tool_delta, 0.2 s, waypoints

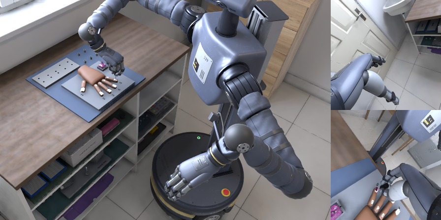R -146 947 1117, 2 100 -1, 98 -2 -22, 5, tips 15 36 124, 24 57 125, 6 57 126, -10 43 56, -22 42 51. L 131 800 472, 0 100 0, 95 0 31, 96, tips 15 12 123, 21 -106 124, 4 -106 125, -13 -107 122, -28 -104 102. Base. Camera 1032, 6 73 69, 100 -8 0

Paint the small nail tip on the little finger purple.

R498493496500500500495t501510497i498494498m500495498r500500500l501500500 L500500500 B500500500
